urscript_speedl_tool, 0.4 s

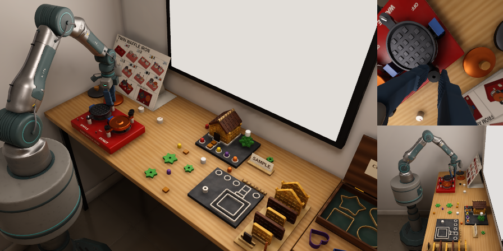R -386 1038 1476, -1 100 0, 15 1 99, 25. Base. Camera 1139, 0 63 77, 100 0 0

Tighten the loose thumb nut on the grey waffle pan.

speedl(in_tool([-0.027, -0.011, 0.001, 0.00, 0.03, 2.22]), a=5)
rq_move(223)
set_base([0.000, 0.000, 0.000])
